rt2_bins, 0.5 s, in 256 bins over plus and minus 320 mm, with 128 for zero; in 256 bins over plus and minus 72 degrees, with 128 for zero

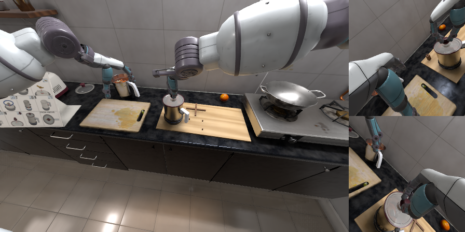R 683 100 205, 8 3 -100, 93 35 9, 11, tips 23 42 153, 34 71 154, 9 76 156. L 647 351 233, 0 0 -100, -94 34 0, 119, tips 22 19 149, 30 -134 151, 6 -136 152. Base. Head 10 47. Camera 213 13 547, 67 12 -73, 17 -99 0

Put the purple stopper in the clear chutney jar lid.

0 128 128 126 128 128 128 255 128 128 128 128 128 128 128 128 128 128 128 128 128 128 128 0 128 128 128 128 128 128 128 128 128 128 128 128 128 128
